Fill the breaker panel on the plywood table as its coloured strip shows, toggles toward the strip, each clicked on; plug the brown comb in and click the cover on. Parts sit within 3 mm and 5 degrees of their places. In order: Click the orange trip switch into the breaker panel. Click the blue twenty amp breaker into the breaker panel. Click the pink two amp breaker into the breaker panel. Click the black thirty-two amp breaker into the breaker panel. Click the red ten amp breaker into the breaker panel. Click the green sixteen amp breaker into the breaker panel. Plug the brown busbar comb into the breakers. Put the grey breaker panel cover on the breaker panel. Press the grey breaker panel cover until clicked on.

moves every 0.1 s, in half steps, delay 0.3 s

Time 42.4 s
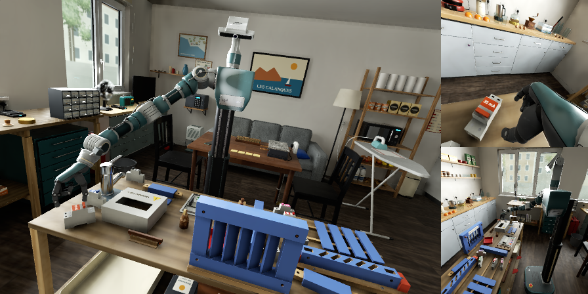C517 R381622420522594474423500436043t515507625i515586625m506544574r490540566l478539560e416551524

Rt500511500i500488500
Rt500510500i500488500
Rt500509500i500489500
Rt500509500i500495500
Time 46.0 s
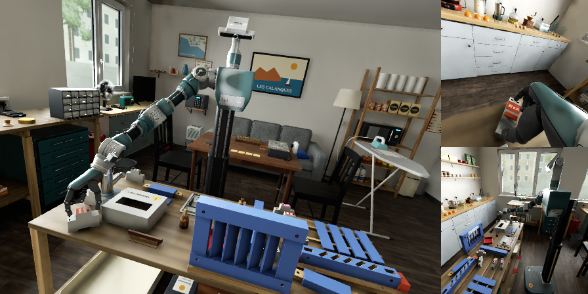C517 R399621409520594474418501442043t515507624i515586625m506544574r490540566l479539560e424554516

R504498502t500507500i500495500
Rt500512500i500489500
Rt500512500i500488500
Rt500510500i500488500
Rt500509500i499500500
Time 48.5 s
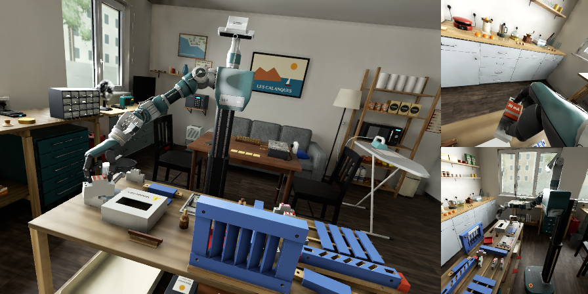C517 R413591415513594468422490438025t515519624i515573625m506545563r490542556l478541551e413551529

R607498546491484507500
R607500546493482505500e514520520
R605500545496480501500e512516516
R603500545500480500500e515516510
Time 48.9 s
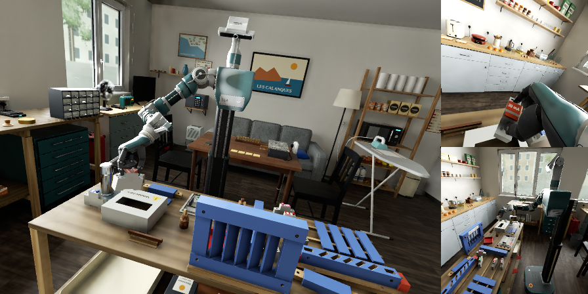C517 R435587424508591460430476432025t515519624i515573625m506545563r490543556l478542550e414556537

R603500545502478498500e518518504
R605498543504478497500e518516498
R603500543509476495500e519514494
R603502543511474493500e522514489
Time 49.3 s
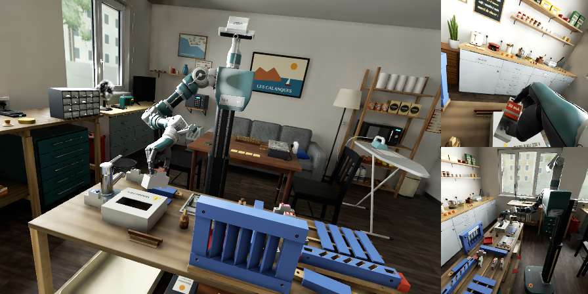C517 R457588433511590458440473425025t515519624i515573625m506545563r490543556l478542550e418561540

R601508543515474494500e524514485
R604516541517474494500e529514481
R600528539519474494500e531514482
R594542536519474492500e532516486
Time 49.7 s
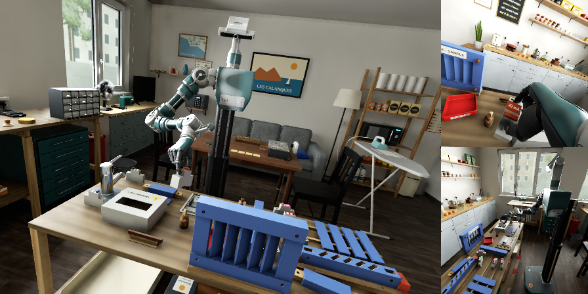C517 R479588442521592466454479414025t515519624i515573625m506545563r490543556l478542550e422565539

R579562532517478494500e529518496
R561582526513482496500e526518505
R540580519508488497500e519516510
R519558510e511510509
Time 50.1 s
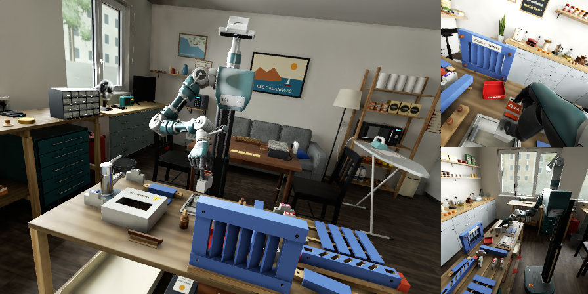C517 R500594451530594483470493405025t515519624i515573625m506545563r490543556l478542550e430568535

R506532503
R502512502500500500500
hold
hold
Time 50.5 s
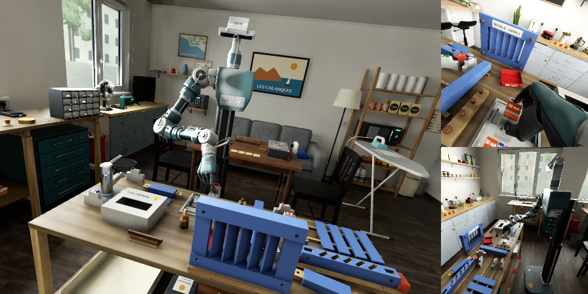C517 R509610455533594493479500402025t515519624i515573625m506545563r490543556l478542550e434572537

hold
hold
hold
hold
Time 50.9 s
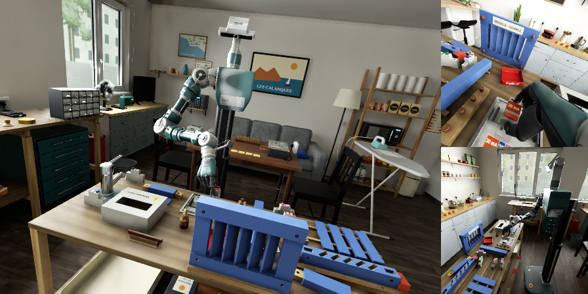C517 R509611455533594493479500402025t515519624i515573625m506545563r490543556l478542550e434572537

R500500500
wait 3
R511514493502502500500
R520530484
R520532486
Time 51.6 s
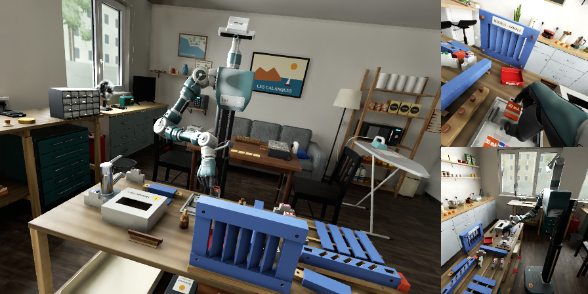C517 R509612455533594493479500402025t515519624i515573625m506545563r490543556l478542550e434572537

R513524496
R506518503500500500500
R503514504
R502508502
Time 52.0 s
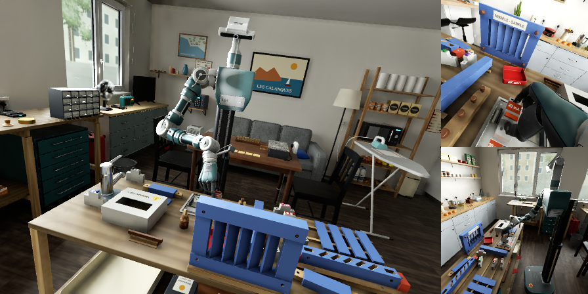C517 R512617452533594494478501402025t515519624i515573625m506545563r490543556l478542550e438574536

R502502502500500502500t501517497
R502502500501500506500
R504502500503500510500
R504500500504500517500
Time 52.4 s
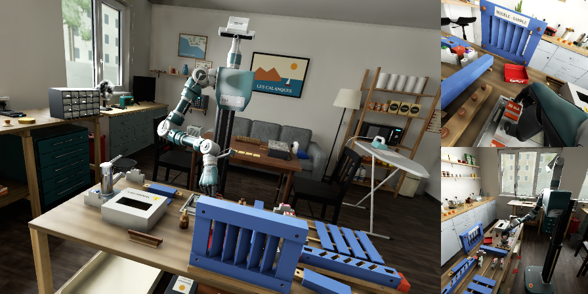C517 R513620453534594494478501402025t515519624i515573625m506545563r490543556l478542550e440574536

R506500501505500523500
R508502501507500527500
R508502501506500529500
R506502501506500529500e528496467
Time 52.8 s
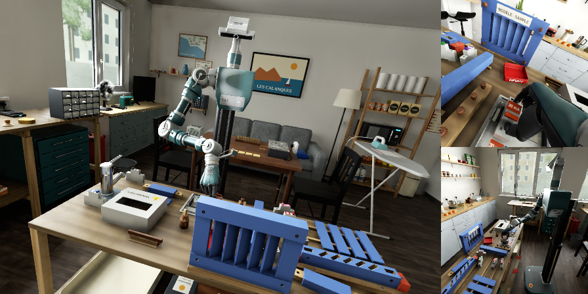C517 R513620452527596495478501402025t515518624i515573625m506545563r490543556l478542550e442574534

R506502501507500527500
R504502502504500517500
hold
hold
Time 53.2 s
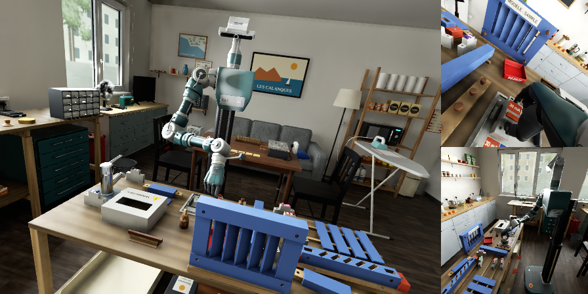C517 R513620452508600499478501402025t515518624i515573625m506545563r490543556l478542550e448574528

hold
R502502502
hold
hold
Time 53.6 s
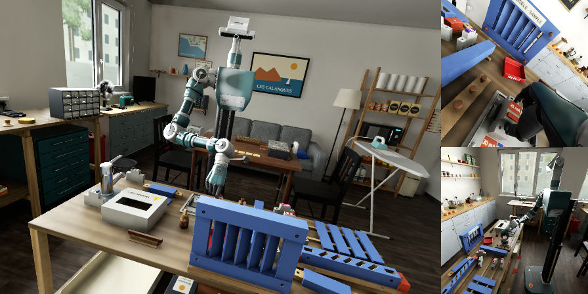C517 R513620452501600501478501402025t515518624i515573625m506545563r490543556l478542550e450574526

hold
R502502502498498500500
R502510502
R500520504
R500530504
R500538504502500500500
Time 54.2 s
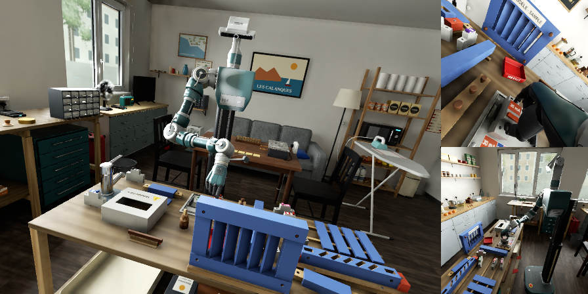C517 R513620452501600501479501402025t515518624i515573625m506545563r490543556l478542550e450574526

R500536504
R500532504
R500516504
R500500504
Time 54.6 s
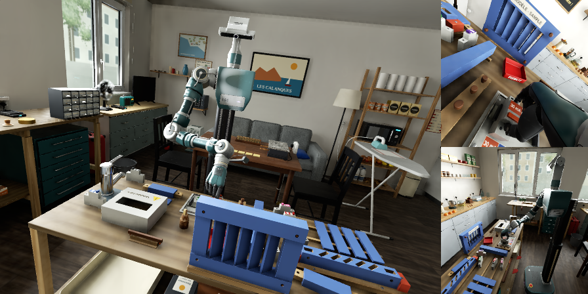C517 R514621452502600499479500402026t514517624i515572624m506545563r490543556l478542550e450574526

R501496504
R501494504
hold
Rt501513498i502487498
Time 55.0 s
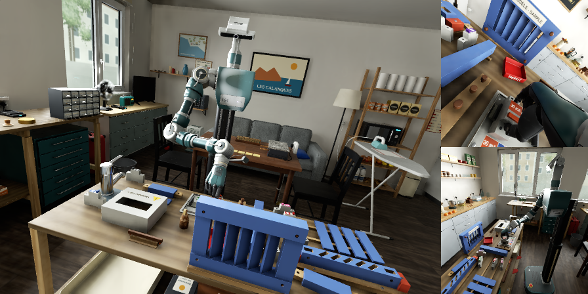C517 R513620452502600501479501402026t515518624i515572625m506545563r490543556l478542550e450574526

R502498502t500504499i500495499
Rt500499500i500500499
Rt500498500i500501500
Rt500498500i500501500
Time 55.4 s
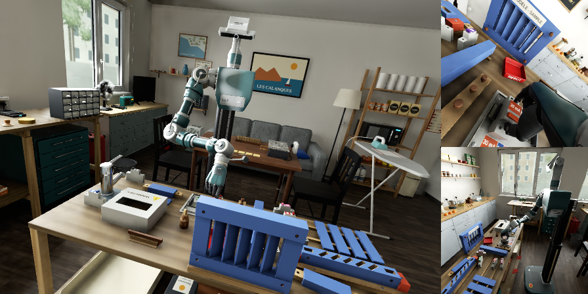C517 R513620452501600500479501402027t515517624i515573625m506545563r490543556l478542550e450575526

Rt500498500i500502500
Rt500496500i500503500
Rt500497500
Ri500503500m500499505r500499502l500499501
Rm500500506r500498506l501498505
Rt500501500i500502500m500500506r500498504l500498504
Rm500500506r500497504l501499506
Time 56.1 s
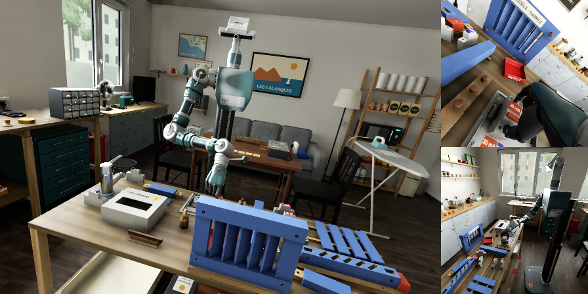C517 R513620452501600501479501402033t515513624i515577625m506545563r490543556l478542550e450574526

Rm500499505r500498504
Rl501499504
Rl500500502
R502494502t500497500i500503500m500500501r500501502l500500501
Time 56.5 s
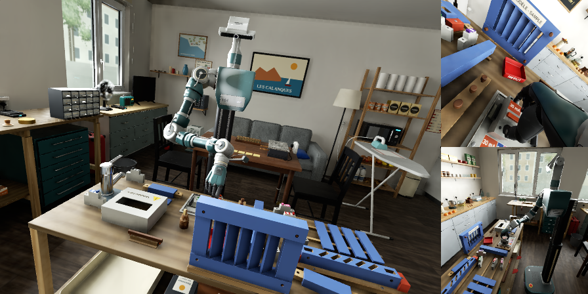C517 R513620452501600501479501402034t515513624i515580625m506544570r490541561l478540555e450574526

R502472502t500494500i500507500
R502444502t500494500e492490483
R498416502500502500500e491486475
R492398499500504502500e496484469
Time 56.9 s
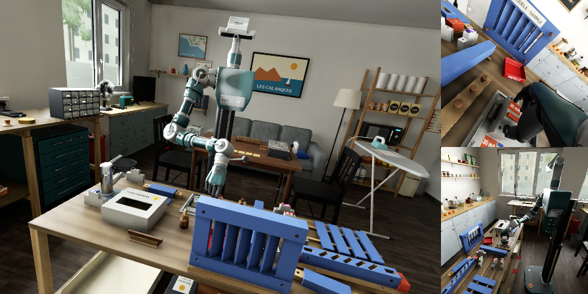C517 R513620453501600501479501402034t515513624i515581625m506543574r490540565l478539559e450574526

R480394498500508502500e498482468
R466398498501514504500e496480467
R446408495503522506500e492478469
R433420492503528506500
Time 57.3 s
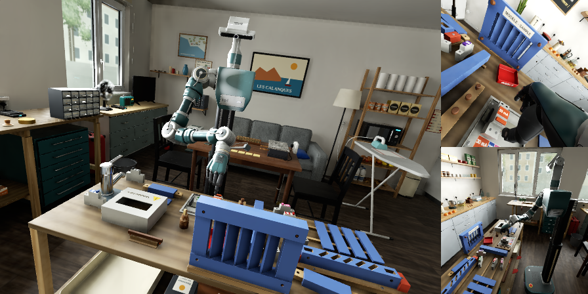C517 R512603452501600500478500403042t515507624i515587625m506543574r490540566l478539559e449572522

R419438488503532506500
R411456489503534508500
R425472491503530506500e451460474
R438486492503526504500e413416453
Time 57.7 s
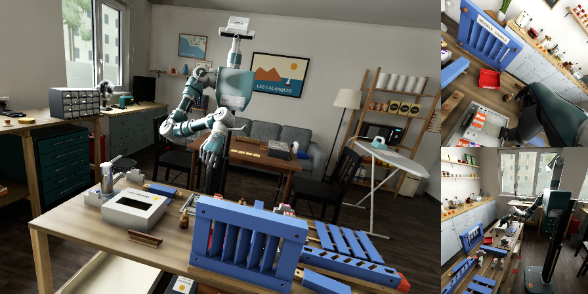C517 R501584451498600502463501407043t515507624i515587625m506543574r490540566l478539559e447568516

R441492491503524506500e409402454
R427494491503528506500e425414472
R417496490505534505500e437426486
R409498489505538505500e446434493
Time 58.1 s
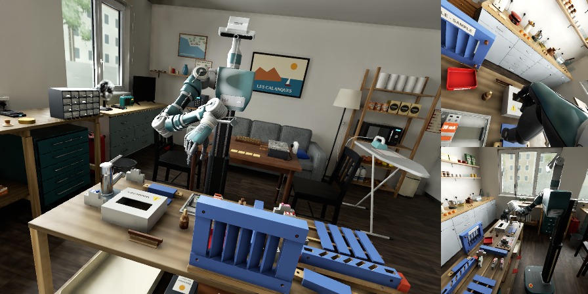C517 R485577448495600505444501417043t515507624i515587625m506543574r490540566l478539559e436558510

R405498486505538505500e454444500
R405498486507536505500e463454503
R405498486507536505500e469460504
R405498488507536505500e475466505
